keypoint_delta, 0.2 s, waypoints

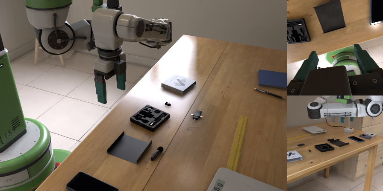R -99 505 813, -1 100 0, -54 -1 -84, 86. Camera 716, 0 54 84, 100 0 0

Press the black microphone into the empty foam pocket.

R525525485491501450506500542
